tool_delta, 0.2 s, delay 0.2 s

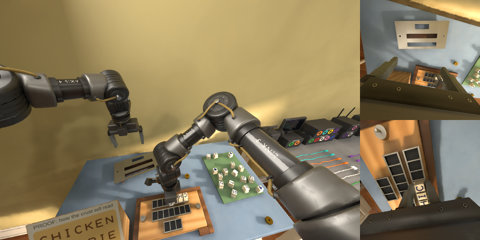R -45 608 274, 0 100 0, -19 0 98, 31. L -240 396 421, 0 100 0, 98 0 19, 110. Base. Camera 659, 0 54 84, 100 0 0

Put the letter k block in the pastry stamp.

R490506468500500506500 L500500500 B500500500
